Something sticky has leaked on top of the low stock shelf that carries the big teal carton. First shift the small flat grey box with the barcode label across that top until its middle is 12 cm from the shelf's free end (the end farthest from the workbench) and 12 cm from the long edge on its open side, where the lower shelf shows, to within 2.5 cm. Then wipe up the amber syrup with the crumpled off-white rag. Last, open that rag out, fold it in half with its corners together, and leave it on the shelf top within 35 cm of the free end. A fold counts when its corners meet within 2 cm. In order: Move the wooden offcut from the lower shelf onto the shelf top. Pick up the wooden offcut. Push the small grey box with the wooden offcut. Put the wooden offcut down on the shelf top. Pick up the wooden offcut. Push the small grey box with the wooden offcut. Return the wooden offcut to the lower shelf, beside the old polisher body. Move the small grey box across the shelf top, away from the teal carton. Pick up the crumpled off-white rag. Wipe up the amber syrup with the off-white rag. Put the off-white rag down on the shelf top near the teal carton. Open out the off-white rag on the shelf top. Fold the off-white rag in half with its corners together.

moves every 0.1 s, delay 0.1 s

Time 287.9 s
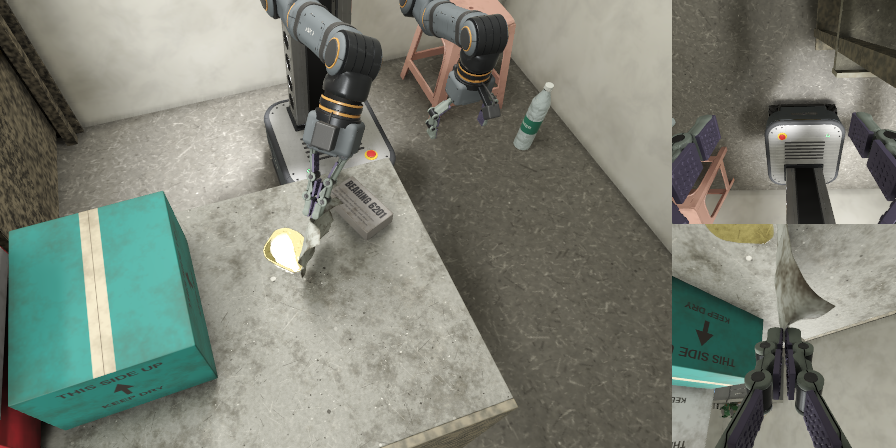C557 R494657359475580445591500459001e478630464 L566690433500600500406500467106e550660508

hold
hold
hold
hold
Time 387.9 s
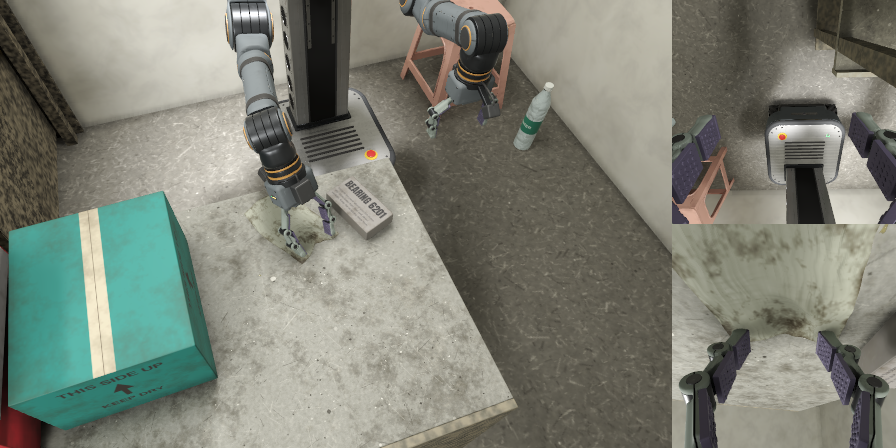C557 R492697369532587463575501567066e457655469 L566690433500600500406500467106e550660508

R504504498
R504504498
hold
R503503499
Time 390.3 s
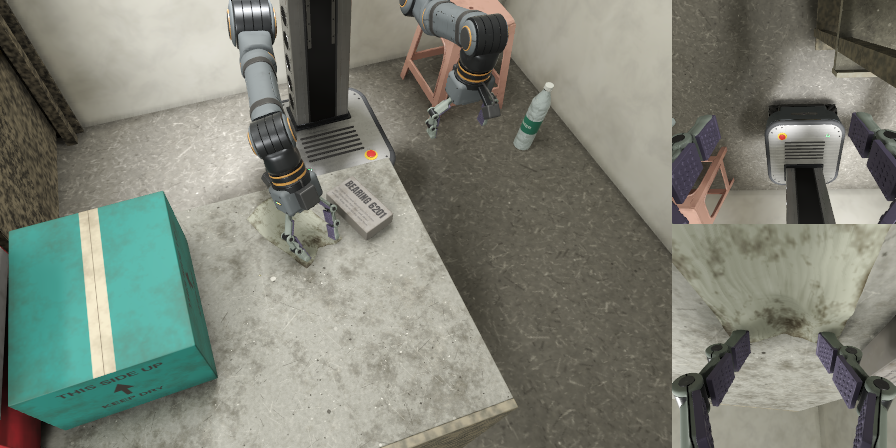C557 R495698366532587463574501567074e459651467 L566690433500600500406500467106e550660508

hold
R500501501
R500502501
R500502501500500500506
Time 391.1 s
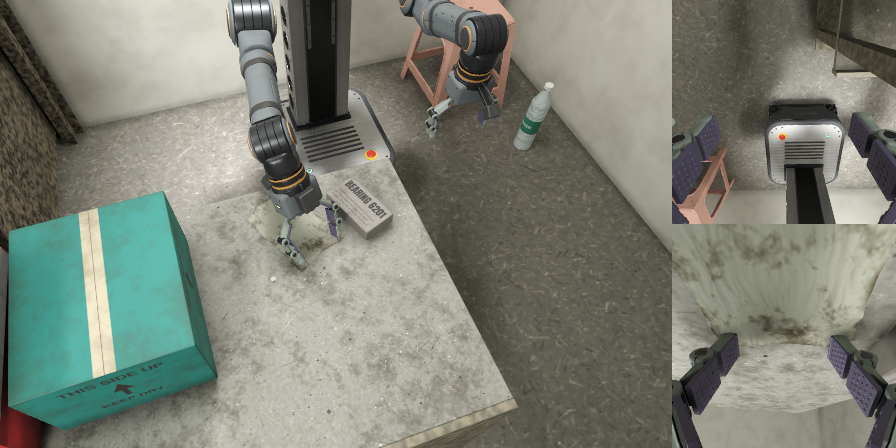C557 R495699365532587464574501567089e459649466 L566690433500600500406500467106e550660508

hold
R500501501
hold
hold
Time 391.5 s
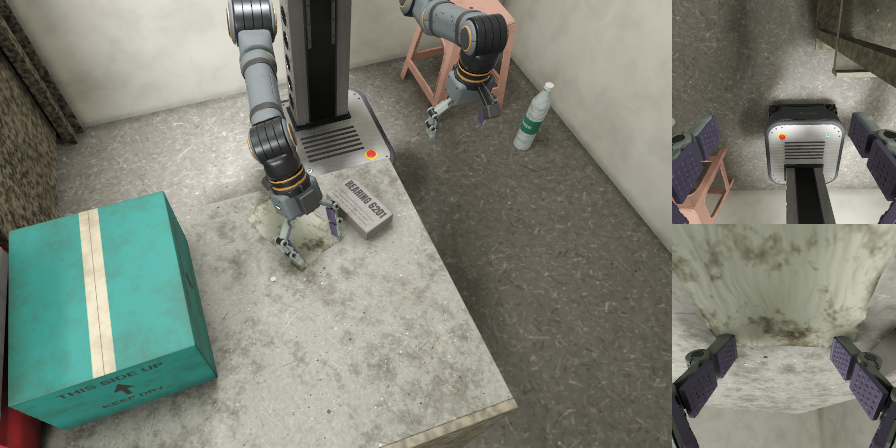C557 R495699365532587464574500567093e460648466 L566690433500600500406500467106e550660508

hold
R500494501
R500488501
R500480502
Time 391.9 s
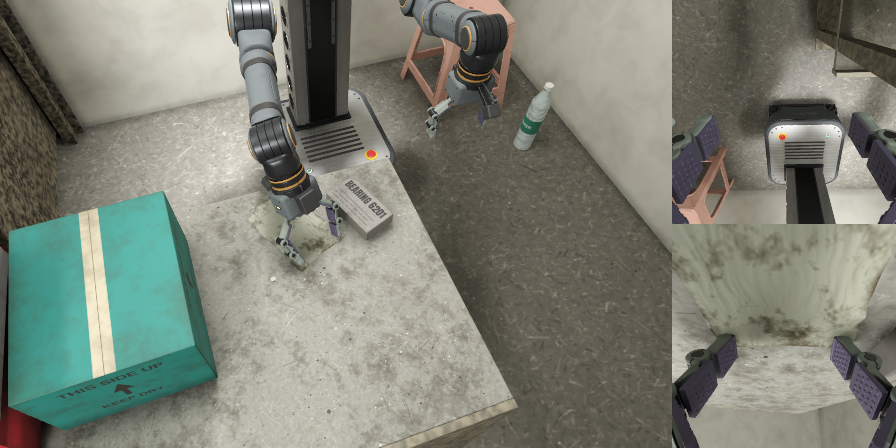C557 R494699365532588464574500567092e460648466 L566690433500600500406500467106e550660508

R499476504500501500494
R496479508500508500500
R493486510500516500489
R491493513500521500500
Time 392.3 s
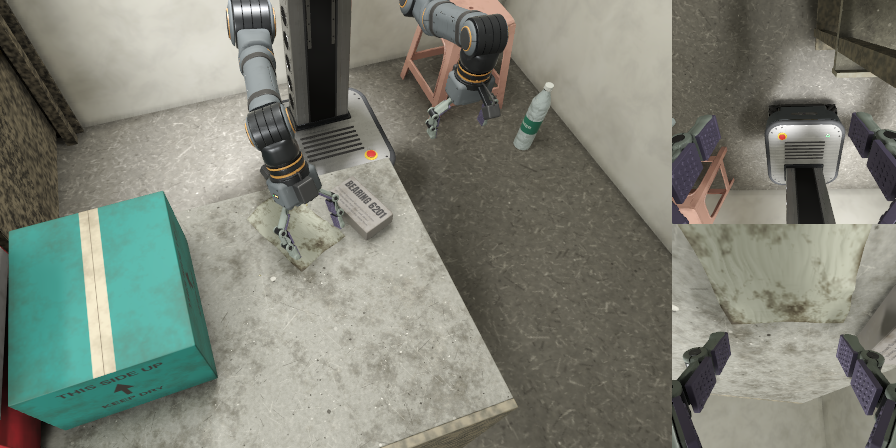C557 R494692366530588462577500563087e459650466 L566690433500600500406500467106e550660508

R490495513500522500494
R490497514500522500500
R489497514500523500493
R489497514500523500500
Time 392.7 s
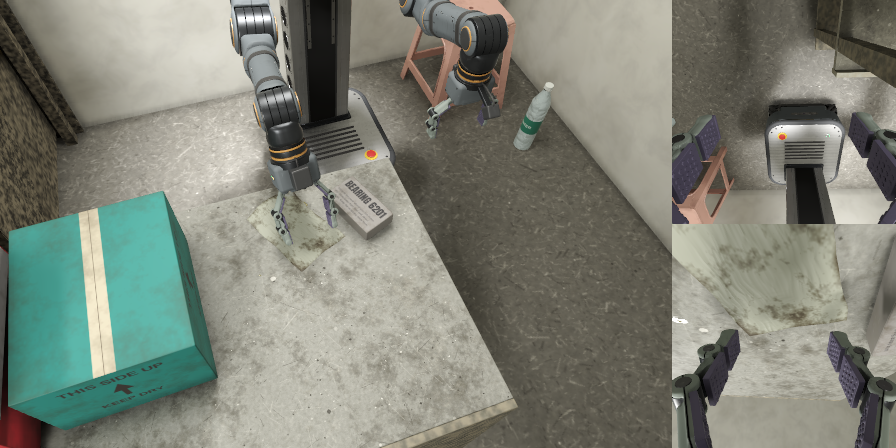C557 R490690370519587455591500540076e459659472 L566690433500600500406500467106e550660508

R489497514501523500494
R490497514501522500500
R490497514501522500494
R489497514500522500500
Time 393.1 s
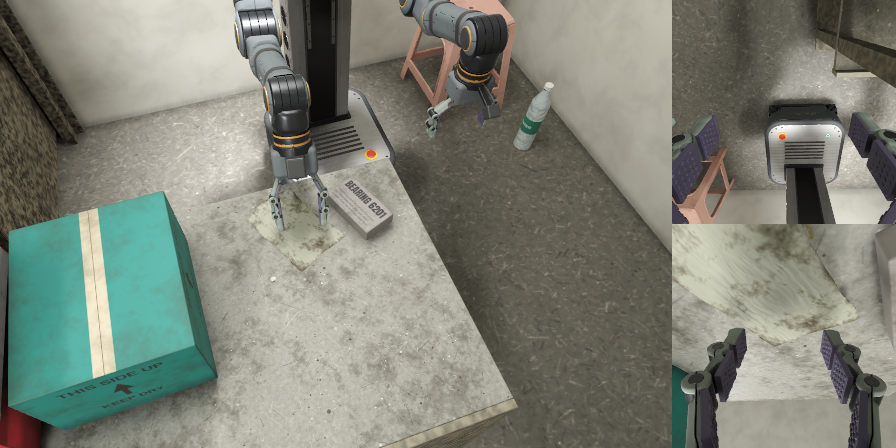C557 R486690375507588452599500513065e460664476 L566690433500600500406500467106e550660508

R489496514500523500493
R489497514500523500500
R489496514501522500494
R490497514501522500500
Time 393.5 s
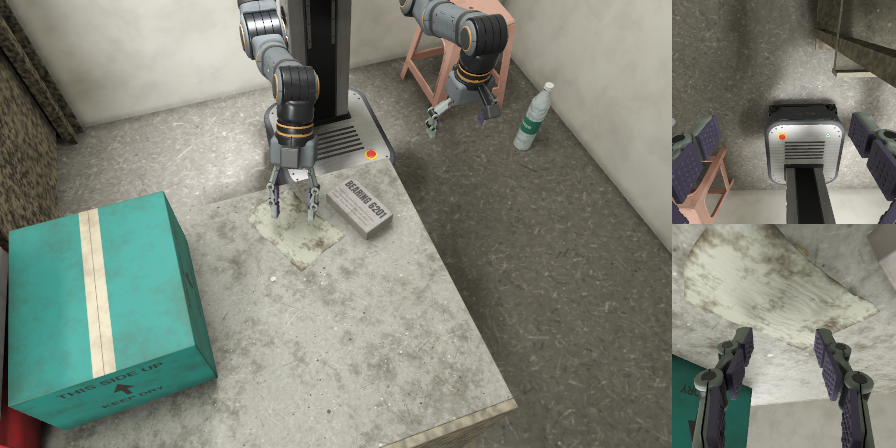C557 R482689379493588452599499485053e462666479 L566690433500600500406500467106e550660508

R490497514501522500494
R489497514500523501500
R489497515500523501494
R490496515500522500500
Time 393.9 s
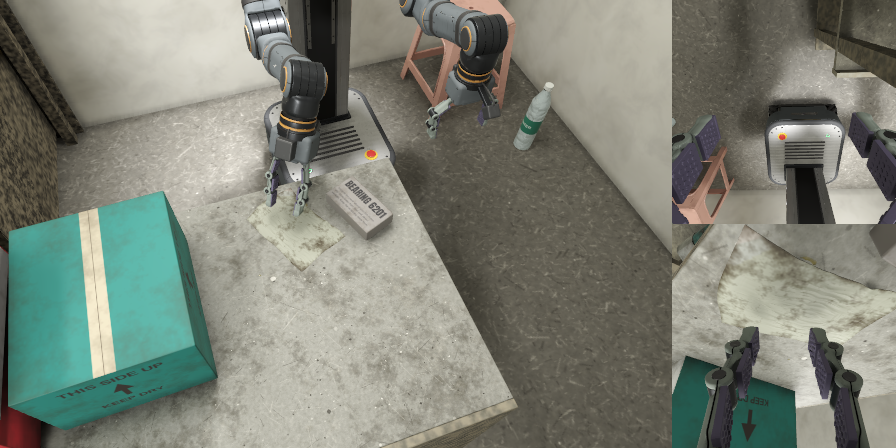C557 R478688384481588456591499458043e464667481 L566690433500600500406500467106e550660508

R490496515501522500494
R489496514501522500500
R489497514501522500496
R491497513500520500500
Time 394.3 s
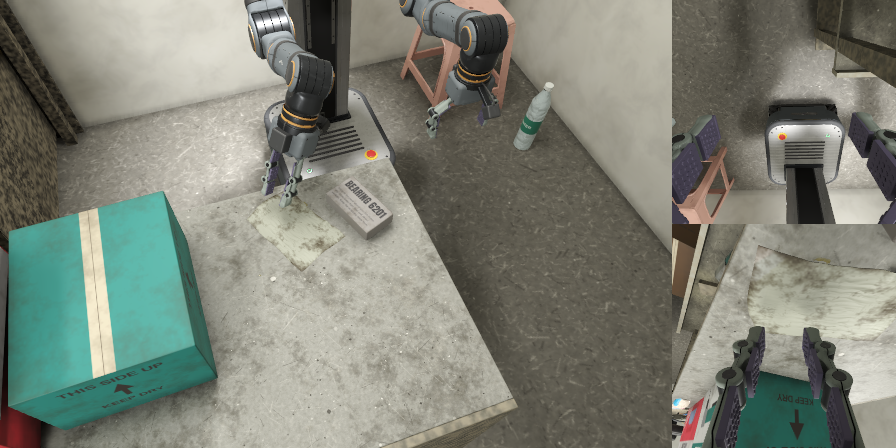C557 R474687389470588464576500435032e466667481 L566690433500600500406500467106e550660508

R493497511500516500500
R496498507500510500500
hold
hold
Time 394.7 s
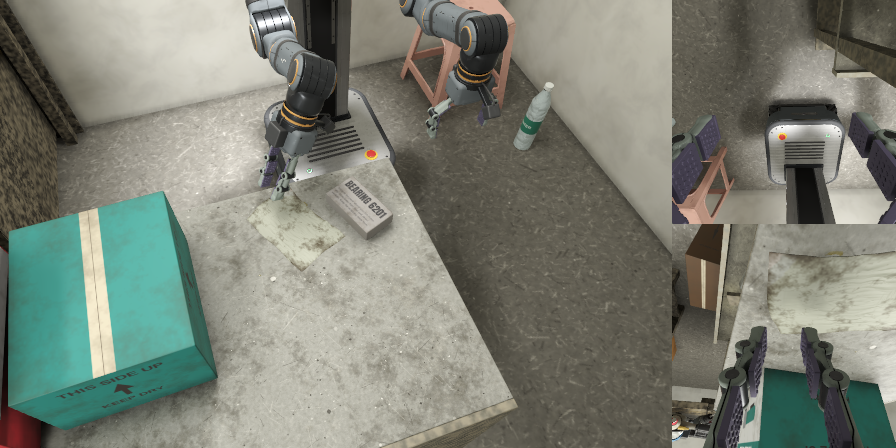C557 R472687392464588470563499423030e467666481 L566690433500600500406500467106e550660508

hold
R502498499500495500500
R504498497499490500500
R507498495499484501500
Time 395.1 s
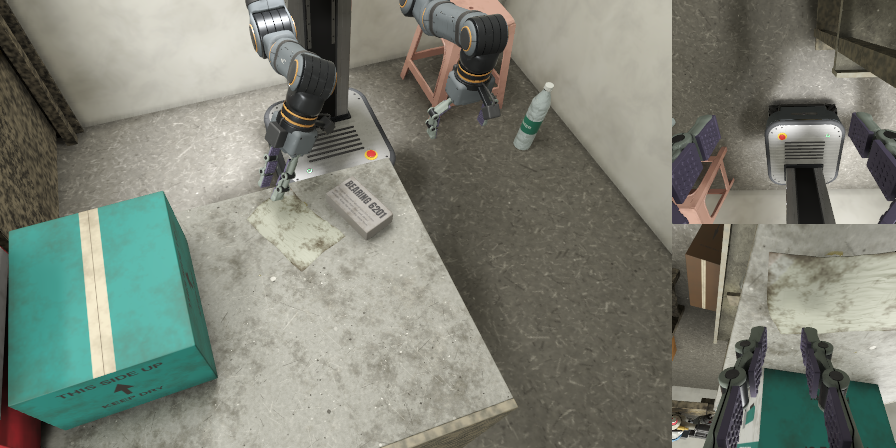C557 R472686392465588469565500424030e467666481 L566690433500600500406500467106e550660508

R509498494499481501497
R511498494499479500500
R511498493499478500500
R510498493498478500500
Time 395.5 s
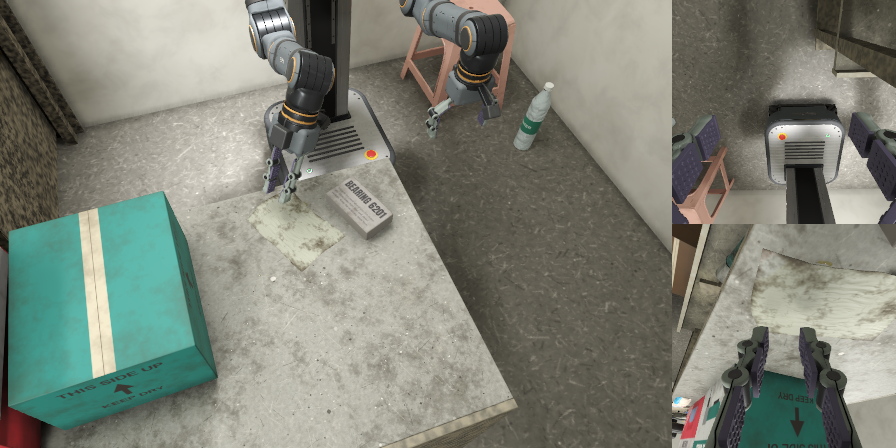C557 R475686389472588461581499441027e467668482 L566690433500600500406500467106e550660508

R510499493498478500500
R510499494498478500500
R511498493499478500500
R510498493499478500497
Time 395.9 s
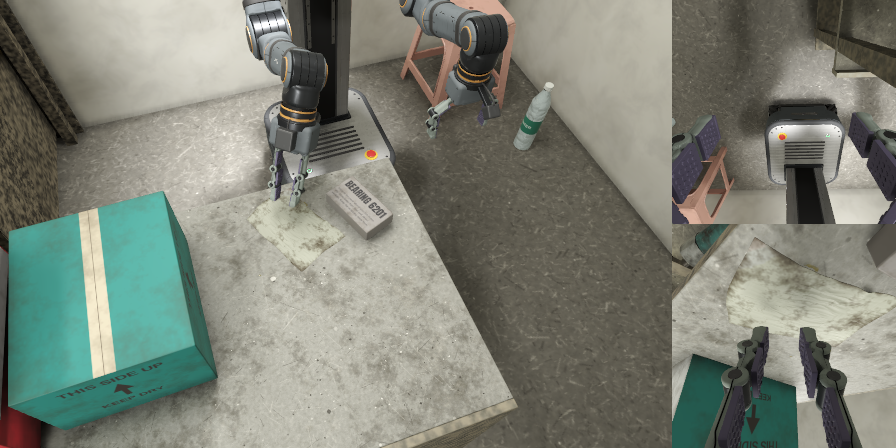C557 R479686386484587453594499465027e464670483 L566690433500600500406500467106e550660508

R511498493499478500500
R511498494498478500500
R510498494498478500496
R510498494498478499500
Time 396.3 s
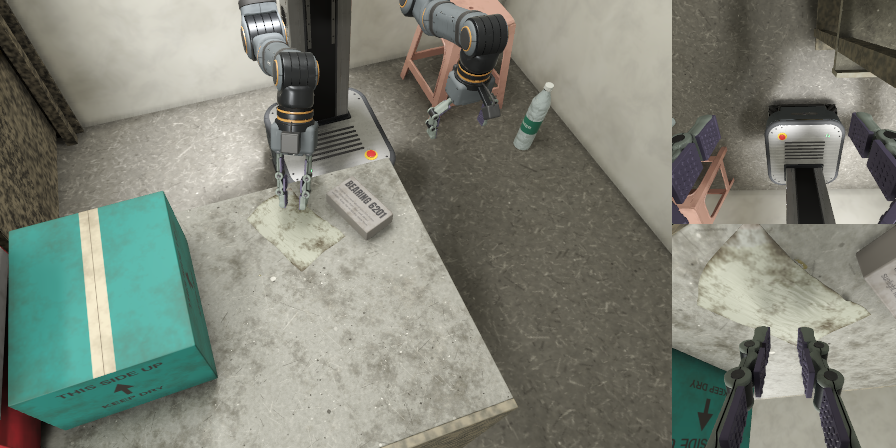C557 R483686384497586449600499492023e462670483 L566690433500600500406500467106e550660508

R510499494499478499500
R511498494499478500500
R511498494499478500500
R511497494498478500500
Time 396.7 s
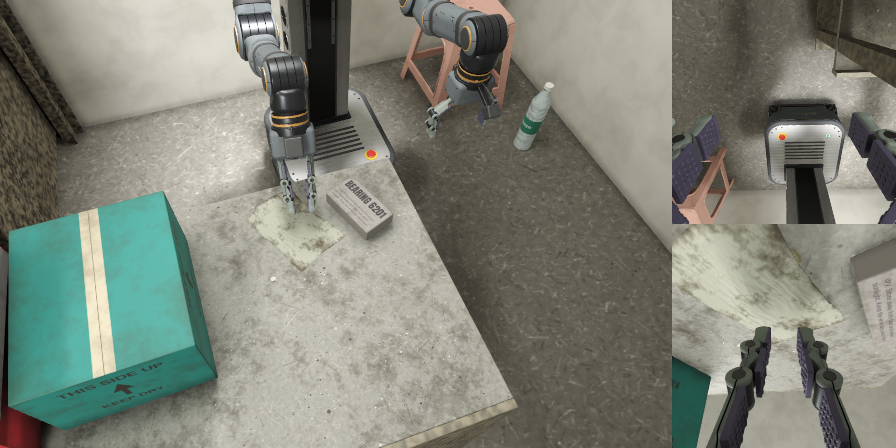C557 R487686381511586450598498519023e458669482 L566690433500600500406500467106e550660508

R510498494498479500497
R510498494498478500497
R510498494499478500500
R511498494499478500500
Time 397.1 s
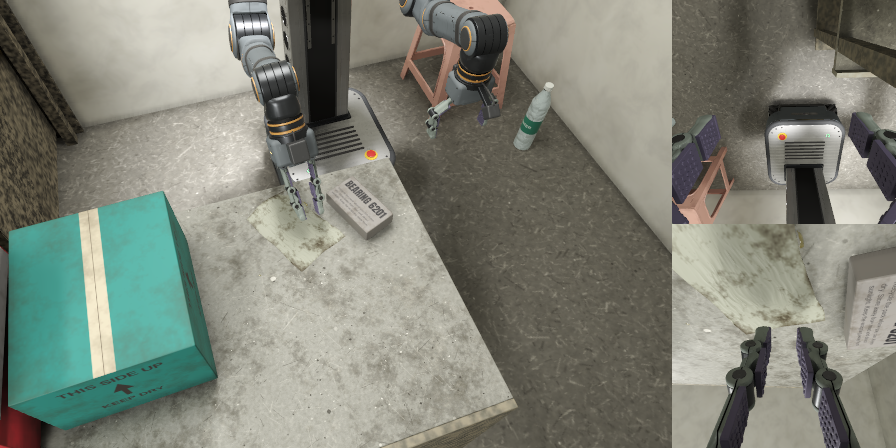C557 R490686378524585453589499545020e455667479 L566690433500600500406500467106e550660508

R512498494499479500500
R512501495499481500500
R513505495499485500500
R516510495499491500500
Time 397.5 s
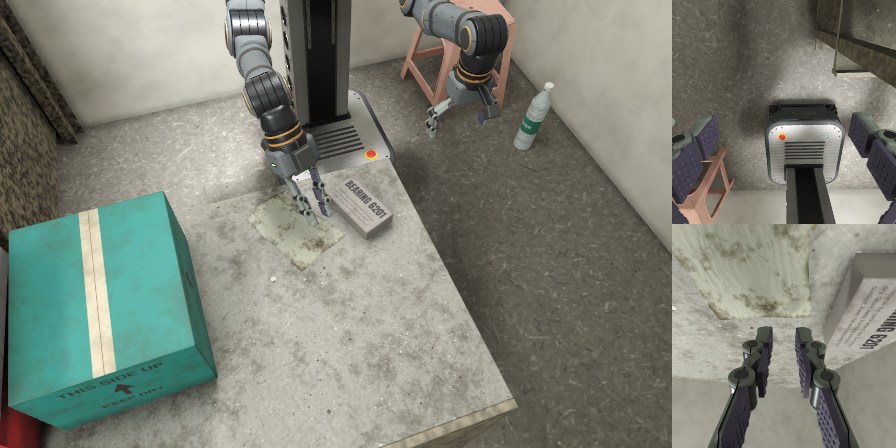C557 R494686376535584460575500566020e455663475 L566690433500600500406500467106e550660508

R518514495499496500497
R517514496
R514512498
R508506499
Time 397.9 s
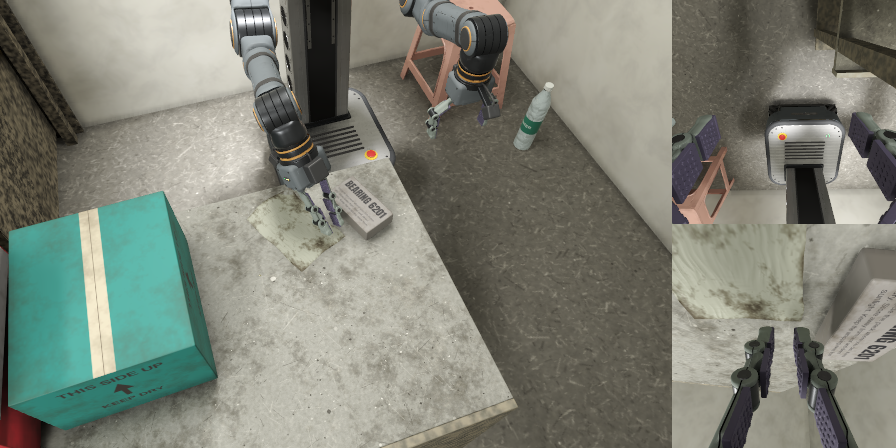C557 R500691374538584462571500570017e458660473 L566690433500600500406500467106e550660508

hold
hold
hold
hold
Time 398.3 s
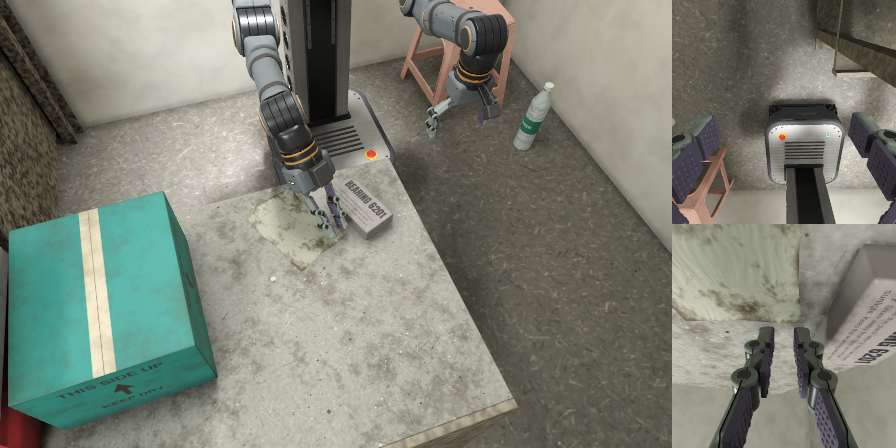C557 R502692373538584461571500570017e459660473 L566690433500600500406500467106e550660508

hold
R501502502
R501506502500500499500
R501509502
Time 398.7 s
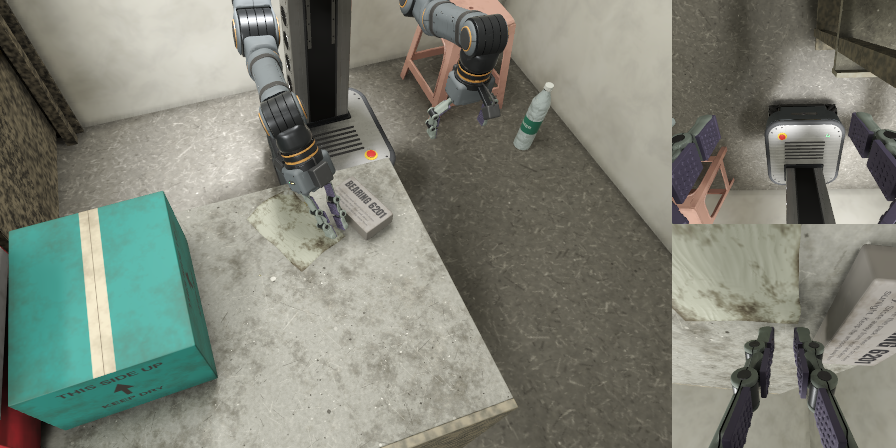C557 R502693373538584461571500570017e459660473 L566690433500600500406500467106e550660508

R500508501
hold
R500501501
hold
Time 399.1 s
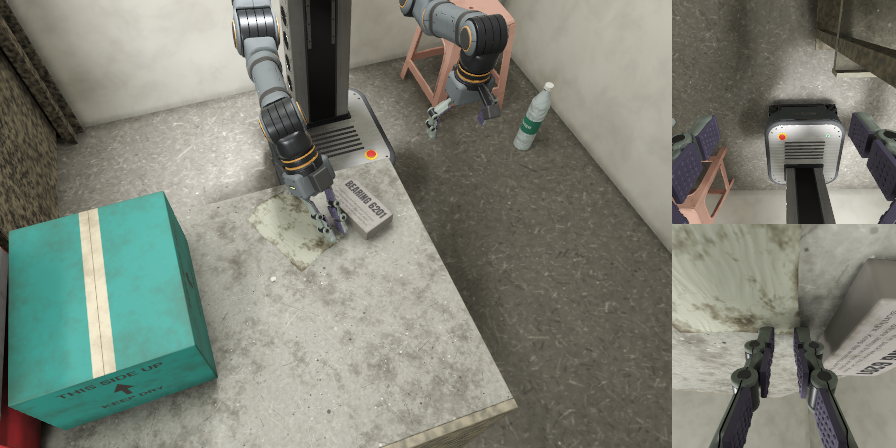C557 R502696373538584461571500570017e459661474 L566690433500600500406500467106e550660508

hold
R500499502
R500500502
R500501501
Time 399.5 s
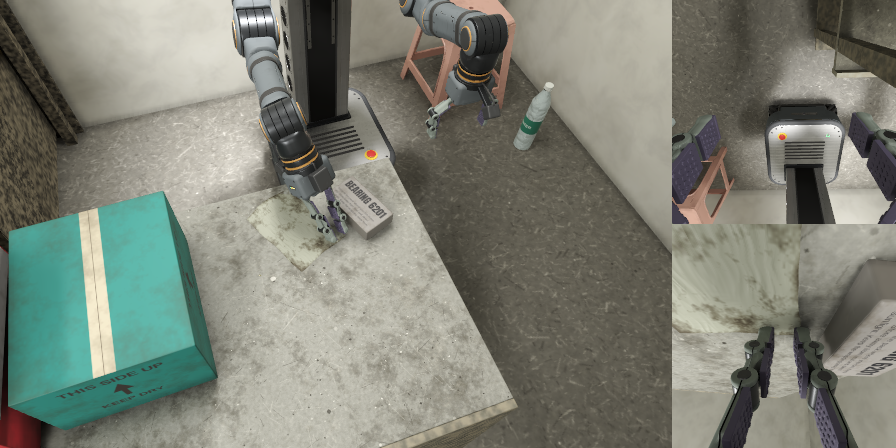C557 R502696373538584461571500570017e459661474 L566690433500600500406500467106e550660508

R500502501
R500502501500500500491
R500502501500500500491
R500502501500500500491
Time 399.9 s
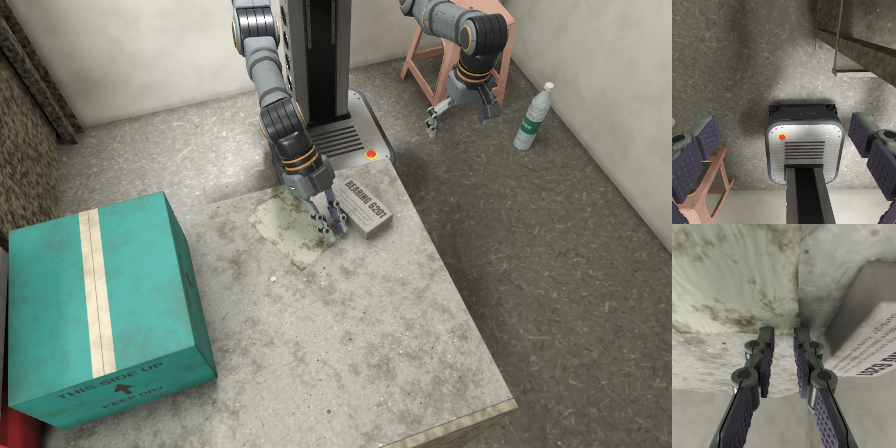C557 R502696373539584461571500570017e459661474 L566690433500600500406500467106e550660508

hold
R500502501500500501494
hold
hold
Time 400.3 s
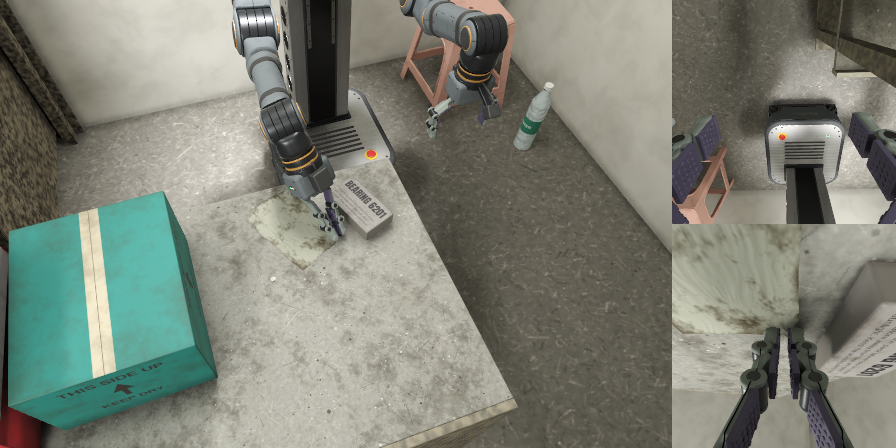C557 R502696373539584461571500570007e459661474 L566690433500600500406500467106e550660508

hold
R499501502500501500495
hold
R500502502
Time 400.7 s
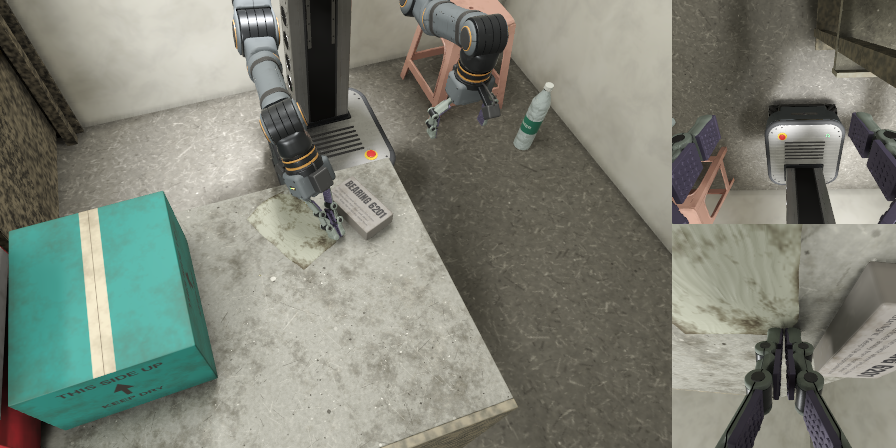C557 R502696373538584461572500570001e459661474 L566690433500600500406500467106e550660508

hold
hold
hold
hold
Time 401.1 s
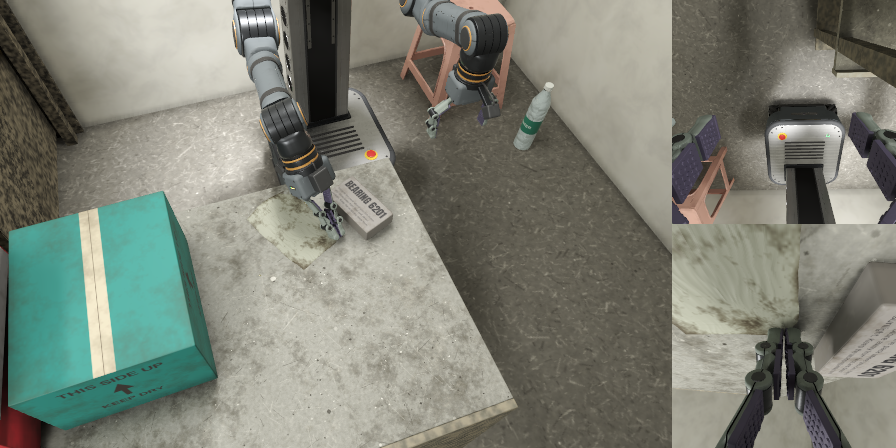C557 R502696373538583460572500569001e459661474 L566690433500600500406500467106e550660508

hold
R499498501
R498496501
R497492500501499500500
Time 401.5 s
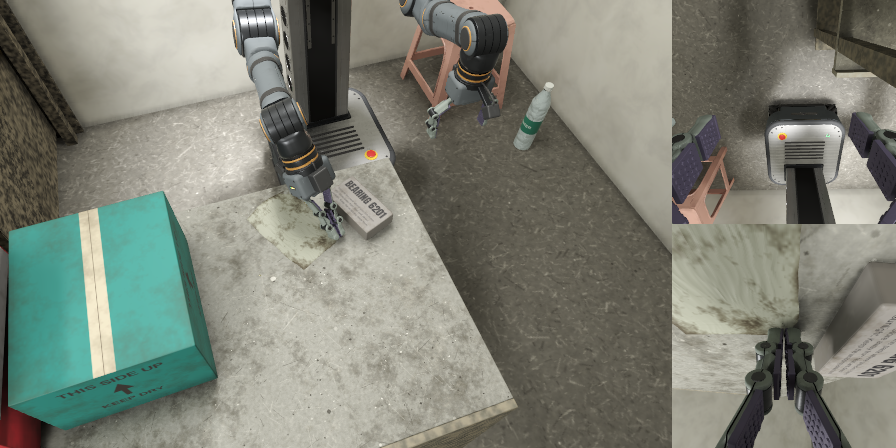C557 R502696373538584460572500569001e459661474 L566690433500600500406500467106e550660508

R496488499
R493485496
R491484494499500499500
R488486492498500498500
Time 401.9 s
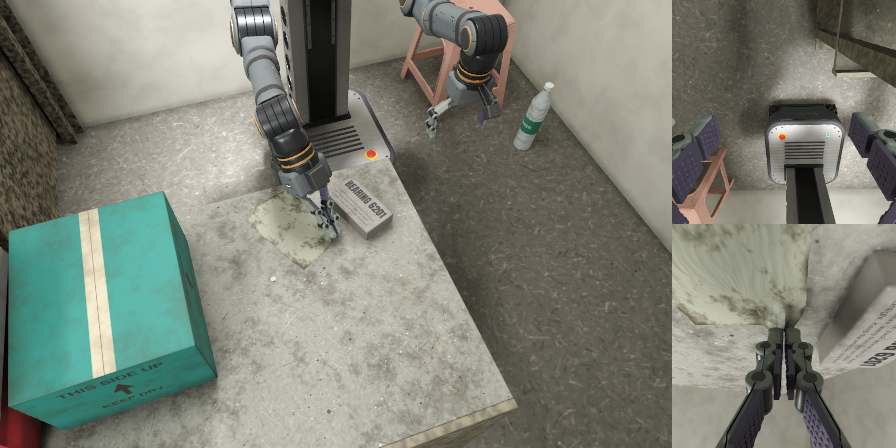C557 R500693372539584461571500570001e458660473 L566690433500600500406500467106e550660508

R487488491498500498500
R485491490498500498500
R485493489497500498500
R486496490
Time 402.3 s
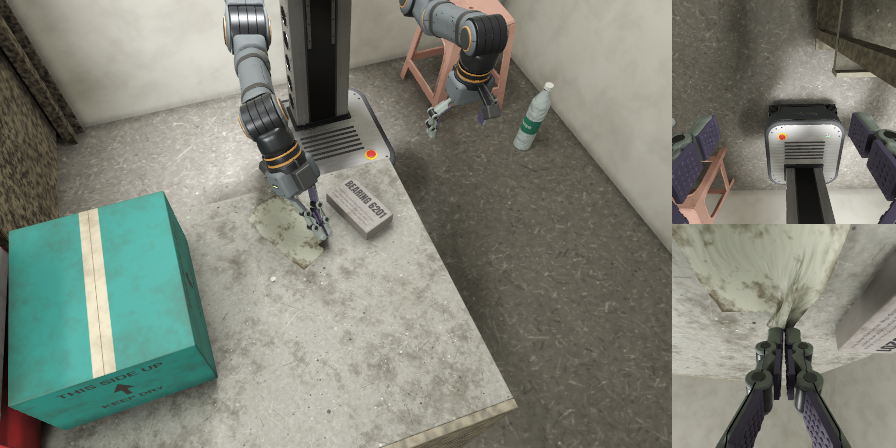C557 R495689368541582460571499570001e456657470 L566690433500600500406500467106e550660508

R489497492498500499500
R493497496
hold
hold
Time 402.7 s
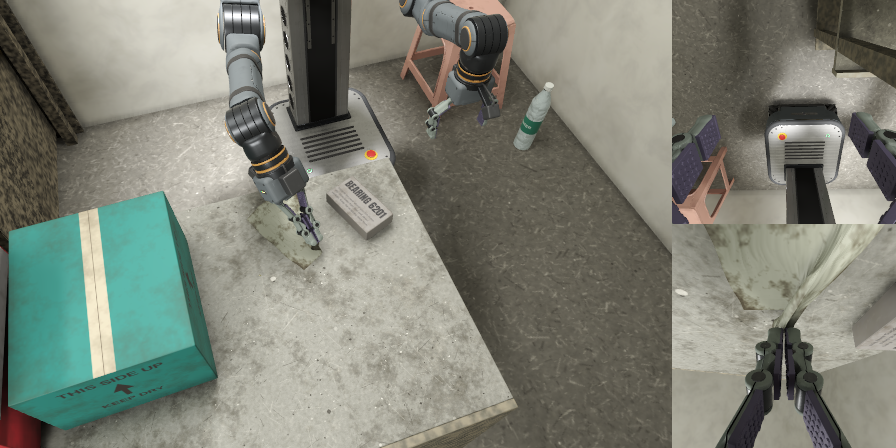C557 R491688365542581458571500570001e453655469 L566690433500600500406500467106e550660508

hold
hold
hold
hold
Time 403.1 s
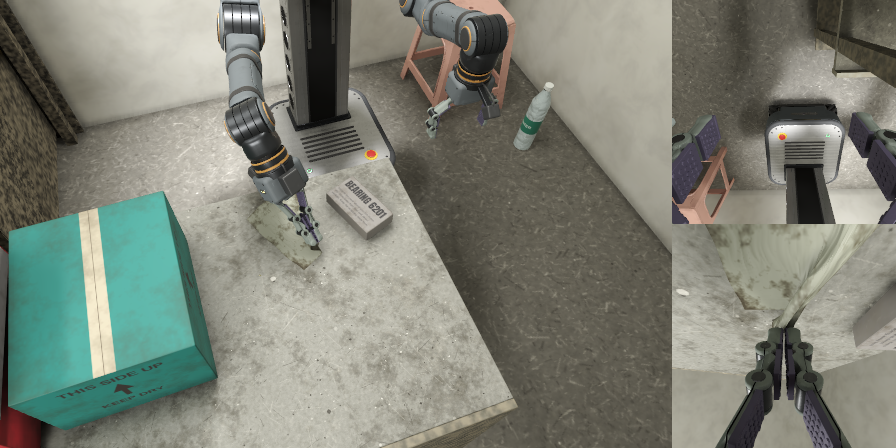C557 R491688365542581458571500570001e453655469 L566690433500600500406500467106e550660508

R501499501
hold
R501499501
hold
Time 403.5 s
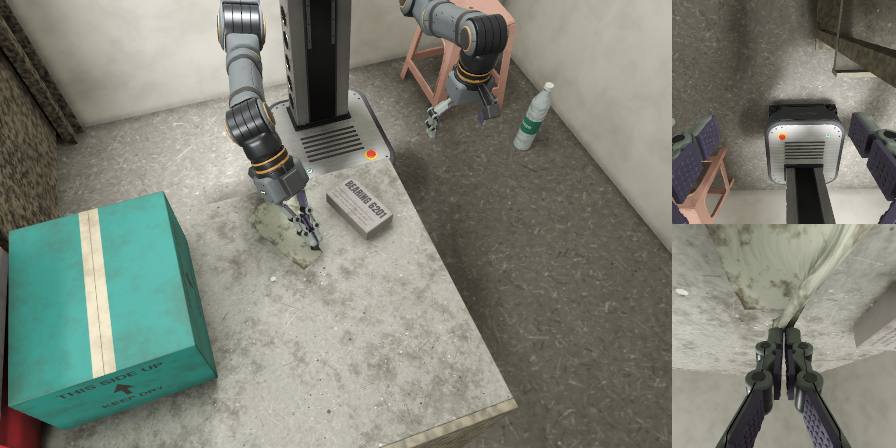C557 R492689365542581458571500570001e453655469 L566690433500600500406500467106e550660508

hold
hold
hold
hold
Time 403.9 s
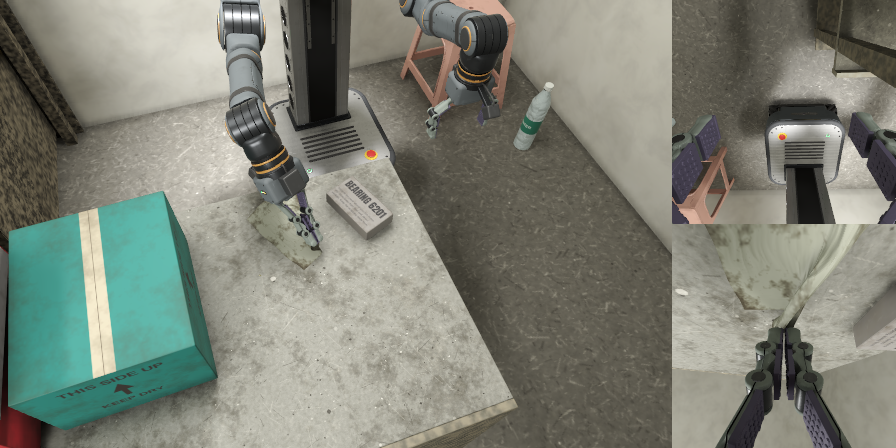C557 R492689365542581458571500570001e453655469 L566690433500600500406500467106e550660508

hold
R498499499499500499500
R495499496
R491499493498501499500
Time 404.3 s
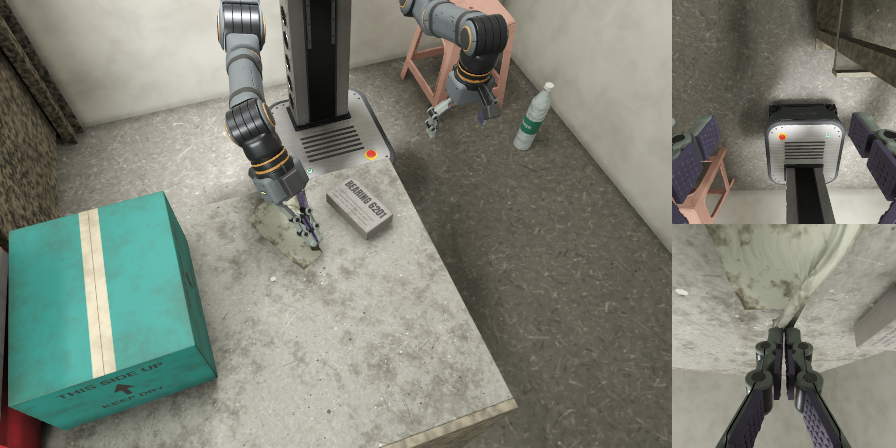C557 R491689365542580458571500570001e453655469 L566690433500600500406500467106e550660508

R489499491498501499500
R489501491497501498500
R491503491
R493506493
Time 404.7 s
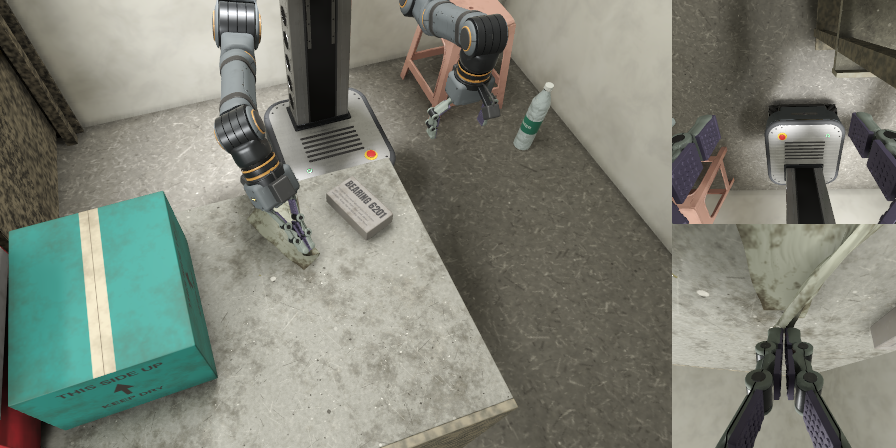C557 R488689361544578455572500570001e451653467 L566690433500600500406500467106e550660508

R494508494499500499500
R496508497
R497508498
R498506500
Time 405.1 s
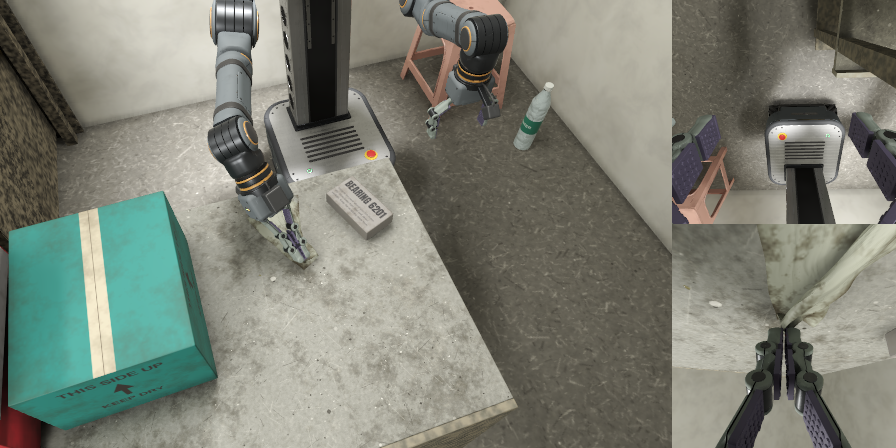C557 R486693359545577455572499570001e451650466 L566690433500600500406500467106e550660508

R499504500
hold
hold
hold
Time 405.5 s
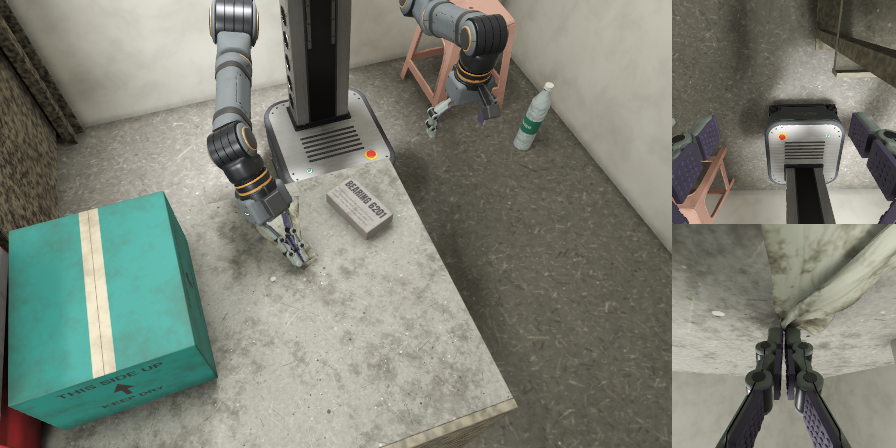C557 R485695358545577455572499570001e451649465 L566690433500600500406500467106e550660508

hold
hold
hold
hold
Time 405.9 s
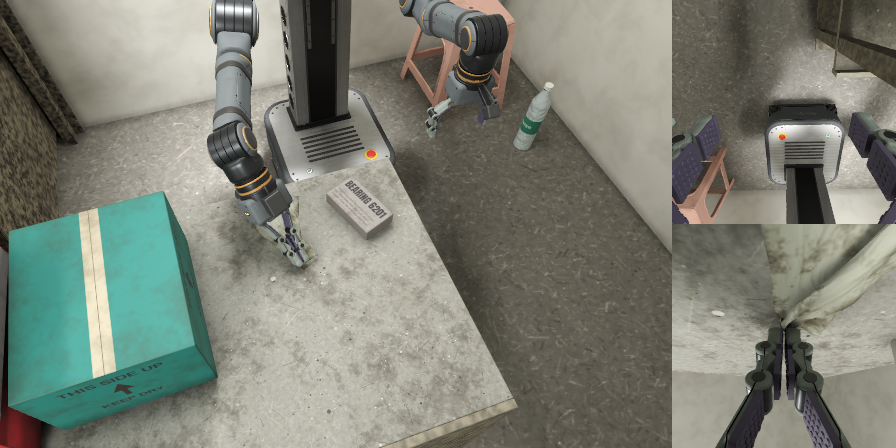C557 R485695358544577455572500570001e451649465 L566690433500600500406500467106e550660508

hold
hold
R500498502500500501518
hold
